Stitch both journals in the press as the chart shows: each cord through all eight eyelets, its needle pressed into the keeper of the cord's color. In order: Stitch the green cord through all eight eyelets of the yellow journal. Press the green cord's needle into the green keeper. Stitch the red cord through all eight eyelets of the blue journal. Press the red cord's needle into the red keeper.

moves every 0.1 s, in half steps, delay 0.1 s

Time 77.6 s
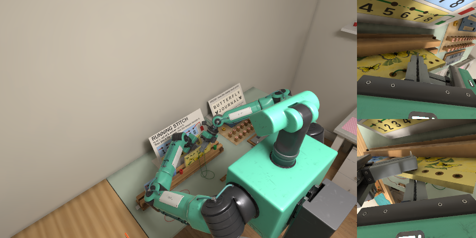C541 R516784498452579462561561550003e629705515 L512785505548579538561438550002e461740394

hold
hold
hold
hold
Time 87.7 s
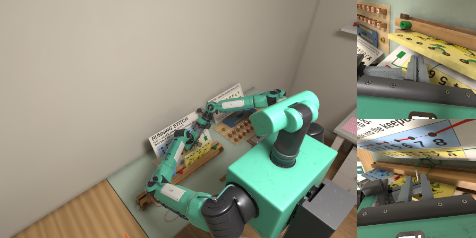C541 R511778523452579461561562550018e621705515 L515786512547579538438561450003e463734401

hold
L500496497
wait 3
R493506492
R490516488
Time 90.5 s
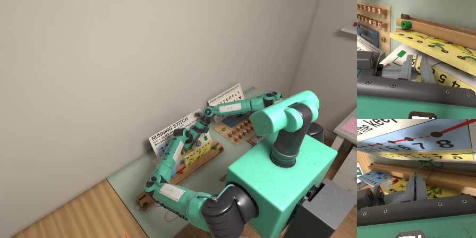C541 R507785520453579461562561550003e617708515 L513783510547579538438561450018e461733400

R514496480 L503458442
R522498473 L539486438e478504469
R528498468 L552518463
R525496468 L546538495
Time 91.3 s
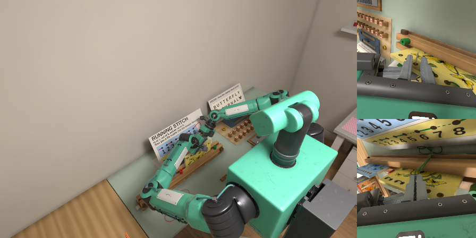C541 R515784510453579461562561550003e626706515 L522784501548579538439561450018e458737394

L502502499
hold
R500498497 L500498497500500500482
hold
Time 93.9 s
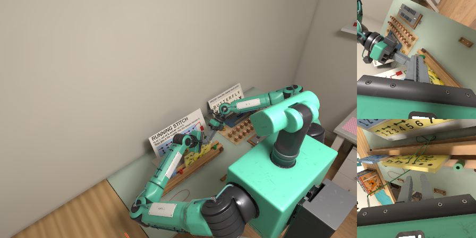C541 R529772510452579462561561550018e641698514 L524747483567557548485574434003e448739376

R524500479 L444398490495482467500e475482471
R524500479 L447398490495482467500e476480476
R524502479 L451398492495482467500
R524502479 L455396494495482467500
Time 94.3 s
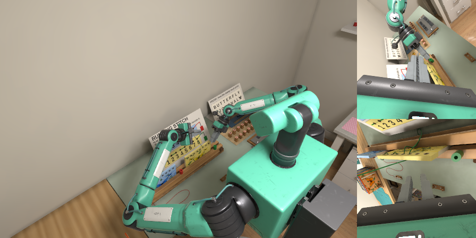C541 R534773506452579462561561550018e646697513 L512725482572542556512571431003e442735370

R524500479 L462396496495482467500
R523500480 L470396496495482467500
R518502482 L477396498495482467500
R514502485 L484394500495482467500e488476508
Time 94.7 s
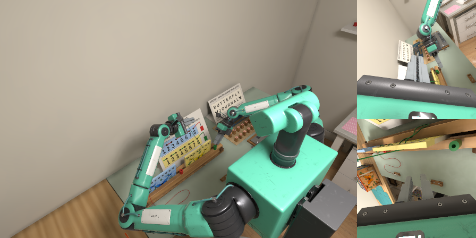C541 R539774502452579462561561550018e651697511 L504702482572526564539561431003e439731368

L493394504495482467500e488470513
R502500496 L502394506495480467500
R502500496 L511394506495480467500
R500500494 L521394509497482469500
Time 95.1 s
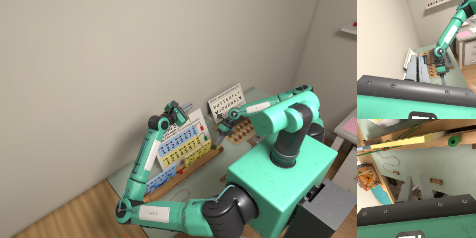C541 R541774501453579461561561550018e653697511 L503679483566512574562546437003e436725371

R499500496 L530390511495482467500
R499500496 L535394512495482467500
R499500496 L539394511495482467500
R499502496 L540394513495480467500
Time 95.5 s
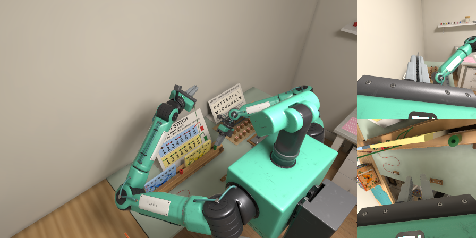C541 R540775501452579461561561550018e653697511 L509656487557500582579526445003e436716381

L537398513495480467500e546480587
R499500496 L532412509496484471500
L521438506497490481500
L510464499498494489500
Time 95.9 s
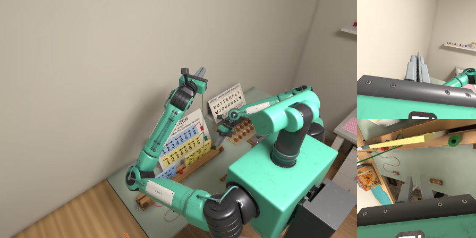C541 R540775500452579461561561550018e652697511 L517636490545492589589506455003e445710398

L502486496
hold
L499498496
hold
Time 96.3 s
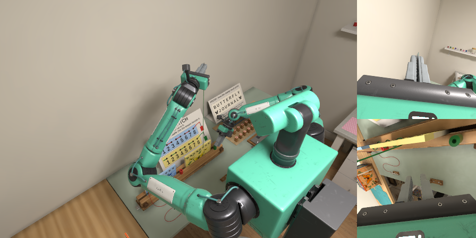C541 R540775500453579461561561550018e652697511 L518633490543491590590502457003e447708402

hold
hold
L500498494
hold
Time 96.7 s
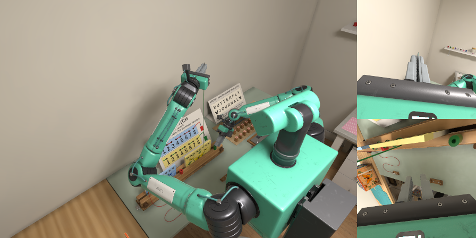C541 R540775500452579461561561550018e652697511 L518633490543491590590502457003e448708402

hold
hold
hold
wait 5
L502516496496498498500
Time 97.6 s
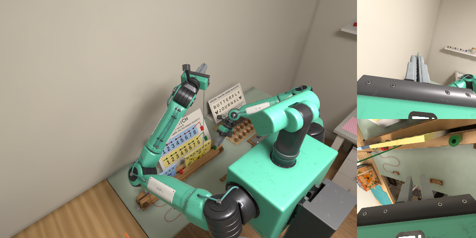C541 R540775500452579461561561550018e652697511 L518633490543491590590502457003e448708402

L504538499489496494500
L507564499481496490500
L511588501473494487500
L511600501469494485500
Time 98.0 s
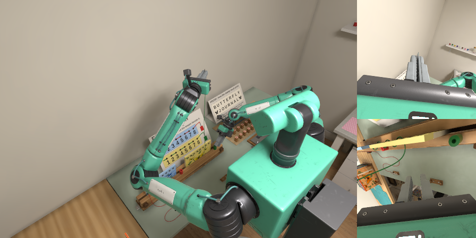C541 R540775500452579461561561550018e652697511 L519644491541499591591493459003e449712401

L511604501466494485500
L511604501466492485500
L514602501467492486500
L514604501467494486500
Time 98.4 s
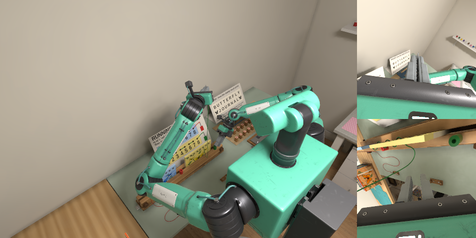C541 R540775500452579461561561550018e652697511 L522667492536518591591472469003e453723399

L510604499467494483500
L507604499467492483500
L507602499467492486500
L508602501467494486500
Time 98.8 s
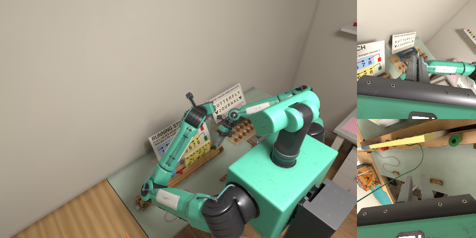C541 R540775500452579461561561550018e652697511 L524691493535536587588456483003e457733396

L507602499469494485500
L504602499467492483500
L504600499466494485500
L502602499467494486500
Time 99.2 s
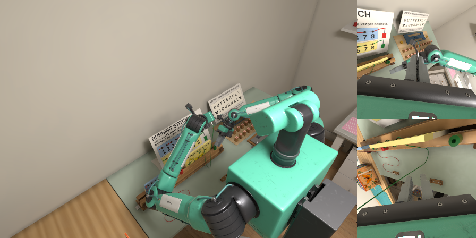C541 R540775500452579461561561550018e652697511 L526714493536553577583444500003e462742393

L499600498469492485500
L497598500469492485500e512522487
L494598500467494486500
L492600499466494485500
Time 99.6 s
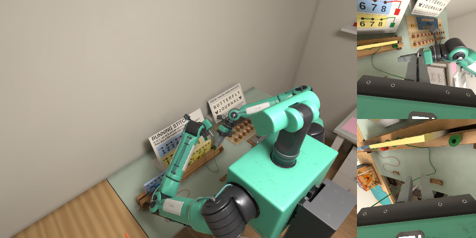C541 R540775500452579461561561550018e652697511 L526737494539567564575437520003e466748389

L494600500467492483500
L494600500469492485500
L494598500470494486500
R499502496 L501594507473494487500
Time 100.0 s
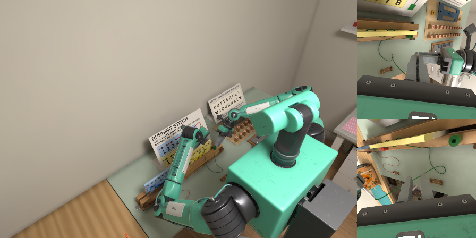C541 R540775500452579461561561550018e652697511 L524759494544576548566436540003e470752387

R496504495 L509592516478494490500
R493508492 L519580526488498495500
R492512491 L526568530
R494510490 L522550526500498500500
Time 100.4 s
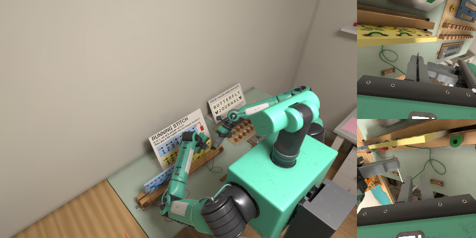C541 R539777499453579461561561550018e651698511 L527779499548579538561439550003e477755390

R496504493 L517532517
R498500494 L509514508
R497500497
hold
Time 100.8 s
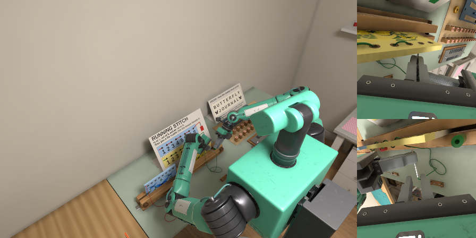C541 R538778499453579461561561550018e650699511 L530785503548579538561439550003e482756392

hold
L500498497
hold
hold
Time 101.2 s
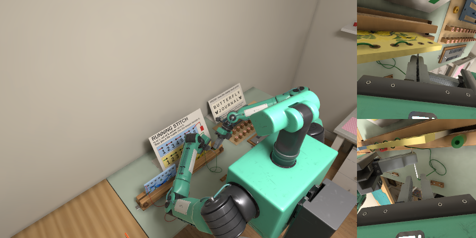C541 R538778499452579461561561550018e650699511 L530785503548579539561439550003e482756392

hold
hold
hold
R495506491501500502500
R490516488501498502500
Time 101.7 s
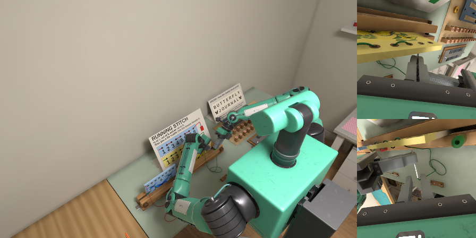C541 R538778499452579461561561550018e650699511 L530785503548579539561439550003e482756392

R485524486501498502500e476512505
R485526486501498502500e476510505
R488516489
R495508491
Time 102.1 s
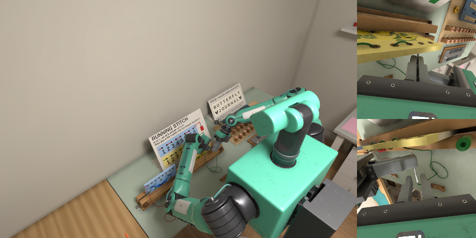C541 R535783497452579461560562551018e646701512 L530785503548579539561439550003e482756392

R499502496503500500500
hold
hold
R500498497500500500482
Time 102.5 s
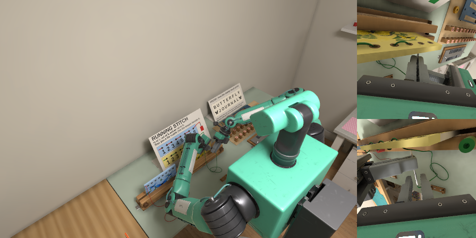C541 R535785496452579462559561552018e645702512 L530785503548579539561439550003e482756392

hold
hold
hold
L500498497500502500515
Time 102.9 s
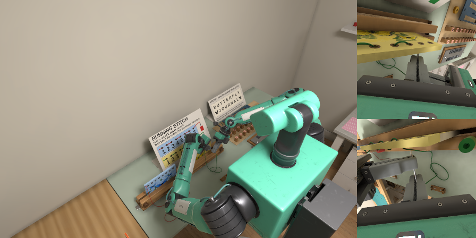C541 R535785496452579462560561552002e645702512 L530785503548579539561439550003e482756392

hold
hold
hold
hold
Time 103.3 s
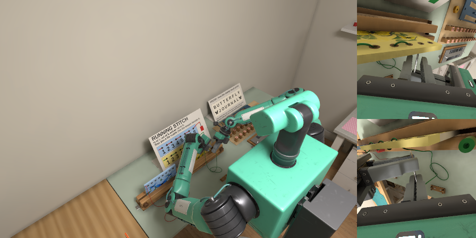C541 R535785496452579462559561552002e645702512 L530785503548579538561439550018e482756392

hold
hold
hold
L499496498
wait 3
R499498498 L492486491
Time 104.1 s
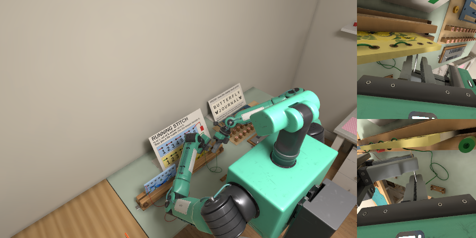C541 R535785496452579462559561552003e645702512 L530785503548579538561439550018e482756392

R497496500499502498500 L483472483
R496496501497502497500 L469452476500498500500
R491494505497502497500 L456442480
R485496513499502498500 L447458512
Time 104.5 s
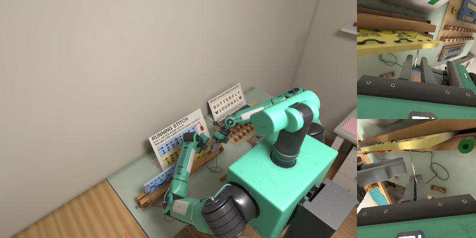C541 R534785497452579462561561551003e645702512 L527780500548579539561439550018e478755391

R479498521 L448488544
R477500528 L476516552
R475498529 L505538543
R480498520 L521544527
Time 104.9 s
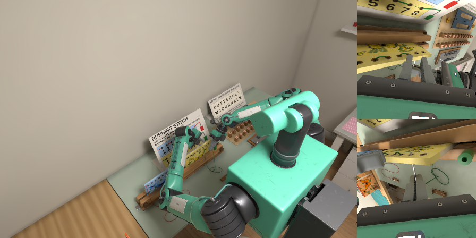C541 R530784502453579461561561550003e641703513 L517776508548579538561439551018e476750396

R483496514 L523538517
R488496508 L515524508
R493498504 L508510503
R498498501 L503502500
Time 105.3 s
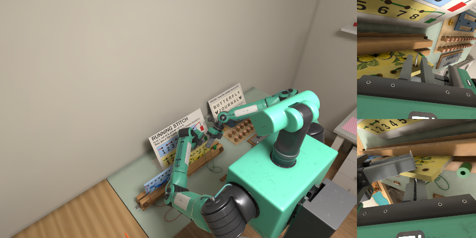C541 R526784506453579461561561550003e637704514 L521785513548579538561439551018e482750400

hold
hold
L499498496500500500482
hold
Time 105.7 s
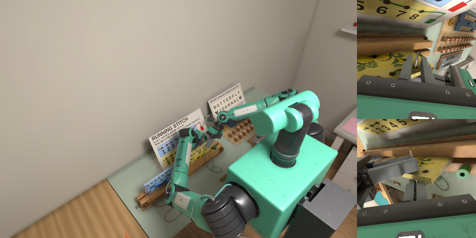C541 R526784506453579461561561550003e637704514 L522785513548579539561439551018e482751400

hold
L500498497
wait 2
R499498496500500500515
hold
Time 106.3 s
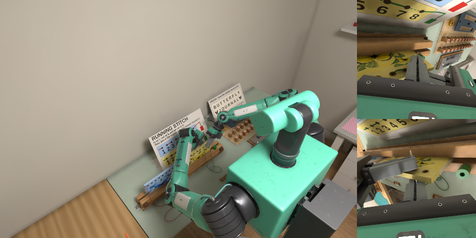C541 R526784506452579461561561550003e637704514 L522785513548579538561439551003e482751400

hold
hold
R504492502 L494498505
R510482505 L483498517
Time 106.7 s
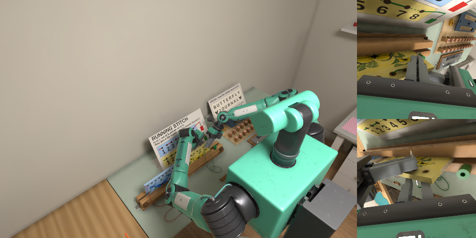C541 R526784506452579461561561550018e637704514 L522785513548579538561439551003e482751400

R518470511 L471494530
R523458517 L458486544504500502500e497458542
R521456521 L454464545512502505500
R514462522 L455428536521504509500
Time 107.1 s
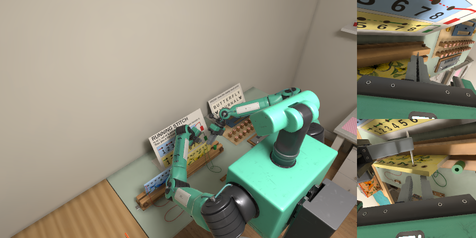C541 R530779509452579461561561550018e641701513 L516784520548579539561439550003e482745406

R507472520 L456404519527506513500
R500482521 L456394504530506514500
R494490521e485496505 L458396488532506512500
R488494523e478498505 L459396477532506512500
